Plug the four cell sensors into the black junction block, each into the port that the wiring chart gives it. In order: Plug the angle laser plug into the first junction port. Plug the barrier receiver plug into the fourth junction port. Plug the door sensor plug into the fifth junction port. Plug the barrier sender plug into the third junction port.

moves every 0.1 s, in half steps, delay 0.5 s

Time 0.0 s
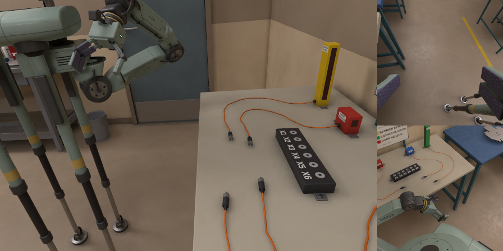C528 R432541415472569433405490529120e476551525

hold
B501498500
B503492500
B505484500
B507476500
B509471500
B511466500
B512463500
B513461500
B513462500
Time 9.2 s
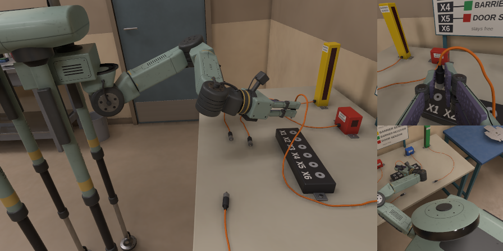C528 R567577408591528530530505405013e502547479

hold
R497510497e502496492
R496520494e502494486
R497522497e501492487
R500520500498500499500e501492489
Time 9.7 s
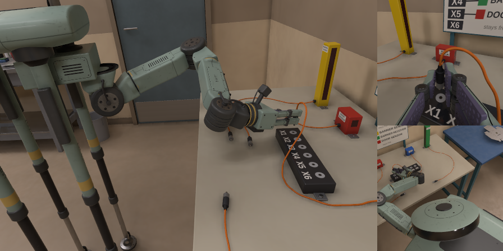C528 R570585411591525534535500406013e503548478

R500516500
R500516500
R500516500
R500518500
hold
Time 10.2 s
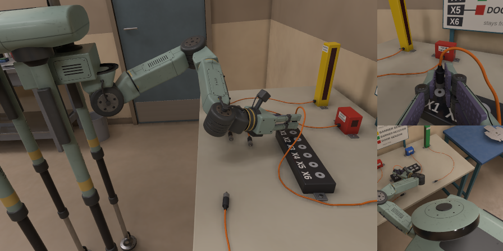C528 R570589411591525534535500406013e503547476

hold
hold
R502516501
R502522501
R502524501500500504500
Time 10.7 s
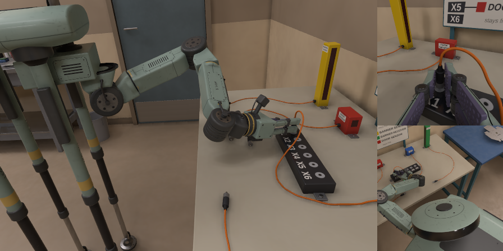C528 R569592411591524534535499406013e504548475

R502526501
R500520500
hold
R502514501
R502508501
R500502500
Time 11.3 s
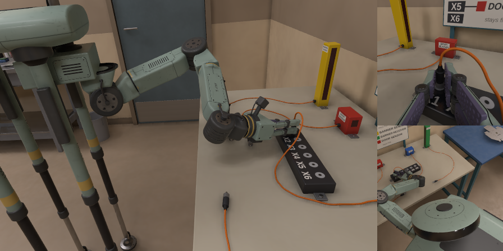C528 R569593411591523534535499406013e504549475

R500496500
R500494500
hold
hold
R500496500501500498510
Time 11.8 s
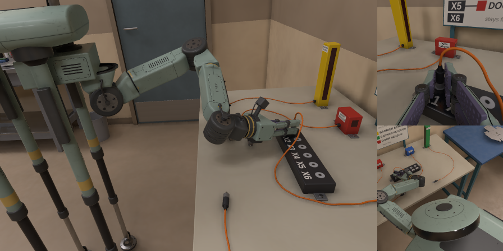C528 R570593411591524534535499406013e504549475

R498498499501500498509
R489496495
R477498492
R468490488
R463484485
